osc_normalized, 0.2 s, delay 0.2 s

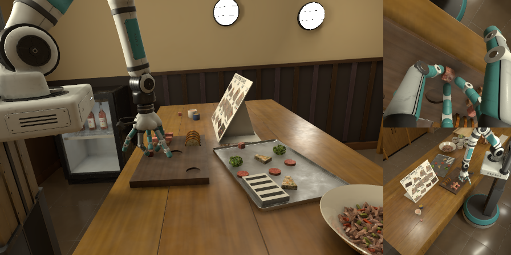R 336 181 54, 0 1 -100, 65 76 0, 31, tips 0 -24 147, 98 -32 140, 14 19 147, -14 19 146, -103 -33 138. Base. Camera 276 -684 402, 24 92 -30, 96 -27 -7

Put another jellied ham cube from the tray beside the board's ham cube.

[0.163, -0.023, 0.147, 0.001, -0.002, 0.152, 0.58, 0.000, -0.007, 0.000, 0.007, -0.004, -0.006, 0.000, 0.000, 0.000, -0.007, 0.007, 0.000, -0.015, -0.008, -0.014, 0.000, 0.000, 0.000]
